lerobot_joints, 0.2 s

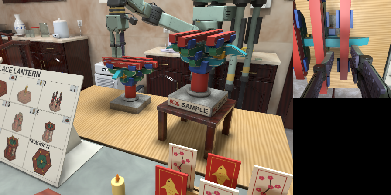R joints 32 111 -85 57 -74 105 -84, 848 -10 267, 0 0 -100, 93 38 0, 31. Torso joints 614. Base. Camera 1338 696 421, -62 -68 -39, -74 68 -2
{"j1.pos": 31.7, "j2.pos": 111.5, "j3.pos": -84.9, "j4.pos": 57.1, "j5.pos": -74.3, "j6.pos": 105.5, "j7.pos": -83.6, "grip.pos": 26, "t1.pos": 614.0, "forward.pos": 0.0, "left.pos": 0.0, "turn_left.pos": 0.0}

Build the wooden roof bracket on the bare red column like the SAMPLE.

{"j1.pos": 32.7, "j2.pos": 114.7, "j3.pos": -82.7, "j4.pos": 57.5, "j5.pos": -72.2, "j6.pos": 108.7, "j7.pos": -82.8, "grip.pos": 50, "t1.pos": 614.0, "forward.pos": 0.0, "left.pos": 0.0, "turn_left.pos": 0.0}
